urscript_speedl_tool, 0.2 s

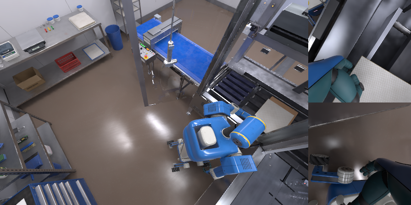R 636 1908 43, 10 68 73, -54 65 -53, 96, tips 15 -12 123, 21 106 124, 4 106 125. L 1174 1517 507, 81 41 41, 36 -91 18, 12, tips 21 -44 81, 18 -76 126, 4 -66 126. Base. Camera 2336, -3 89 46, 100 3 0

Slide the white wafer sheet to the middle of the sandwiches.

speedl(in_tool([0.000, 0.000, 0.000, 0.00, 0.00, 0.00]), a=5) # right
rq_move(0) # right
set_thumb([0.000, 0.000, 0.000]) # right
set_index([0.000, 0.000, 0.000]) # right
set_middle([0.000, 0.000, 0.000]) # right
speedl(in_tool([0.000, -0.021, -0.035, 0.53, 0.01, 0.02]), a=5) # left
rq_move(233) # left
set_thumb([0.000, 0.000, 0.000]) # left
set_index([0.007, 0.038, -0.005]) # left
set_middle([0.000, 0.000, 0.000]) # left
set_base([0.000, 0.000, 0.00])
